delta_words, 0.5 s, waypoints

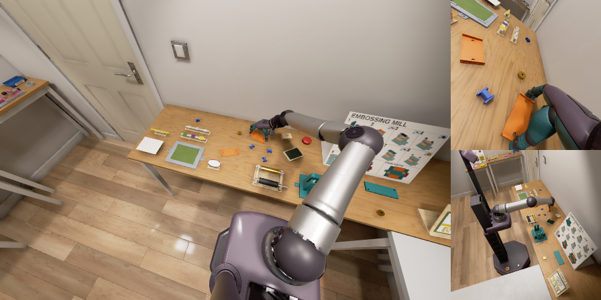R 209 750 607, 0 100 0, -80 0 60, 95, tips 15 -8 124, 23 102 125, 6 103 126, -9 40 59, -21 39 54. Base. Camera 1568, 0 83 55, 100 0 0

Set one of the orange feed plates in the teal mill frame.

R right 31 up 65 near 33 ccw 3 close 15t501515502i500492502m500495501r499502498l500501498 B500500500
